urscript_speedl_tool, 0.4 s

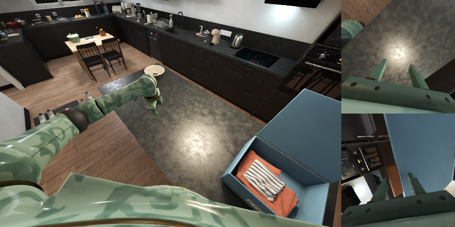R 812 343 308, 52 73 45, -54 68 -50, 52. L -81 490 452, 9 96 25, 15 -26 95, 60. Base. Head 10 50. Camera 874, 0 77 64, 100 0 0

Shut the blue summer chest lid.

speedl(in_tool([0.001, 0.023, -0.028, 0.00, 0.00, 0.00]), a=5) # right
rq_move(135) # right
speedl(in_tool([0.000, 0.000, 0.000, 0.00, 0.00, 0.00]), a=5) # left
rq_move(116) # left
set_base([0.000, 0.000, 0.000])
set_head([0.00, 0.00])
